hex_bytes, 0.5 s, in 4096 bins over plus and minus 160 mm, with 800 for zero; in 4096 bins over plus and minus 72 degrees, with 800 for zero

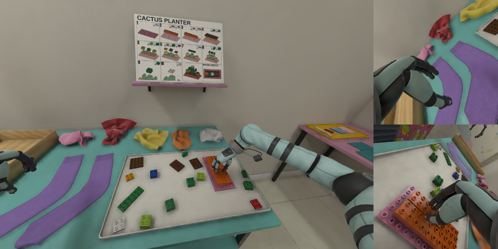R 177 450 377, 0 100 0, -98 0 -20, 15, tips 13 24 105, 18 52 106, 3 51 106. L -426 319 216, 0 100 0, 33 0 -95, 53, tips 13 -6 104, 18 -72 106, 3 -72 105. Base. Head -15 18. Camera 505, 3 51 86, 100 -6 0

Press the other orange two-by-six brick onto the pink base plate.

7FF84480D8008017F1FFF8148DA7AF7F973E7C880D7857DB80080080080080080057A800800800800800800800800800800800800800800
